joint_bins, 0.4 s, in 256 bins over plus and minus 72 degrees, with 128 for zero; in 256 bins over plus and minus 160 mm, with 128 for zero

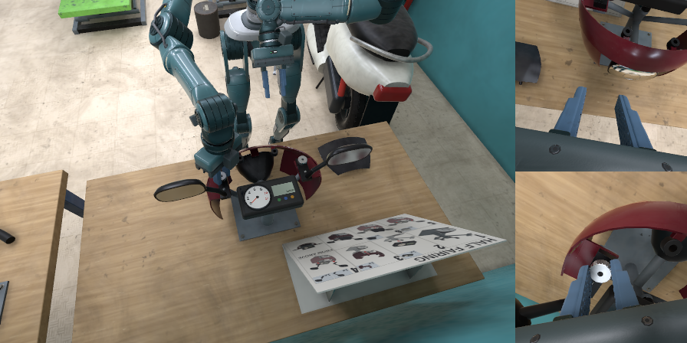R joints 69 22 -51 47 -132 93 155, 641 -283 221, 10 -8 -99, -64 75 -13, 23. L joints 79 2 -95 106 -141 96 101, 428 -82 258, 64 -3 -77, -5 -100 0, 36. Torso joints 482. Base. Camera 947 -269 786, -46 12 -88, 24 97 1

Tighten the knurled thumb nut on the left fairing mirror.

128 128 128 129 128 128 128 85 128 128 128 128 128 128 128 84 128 128 128 128
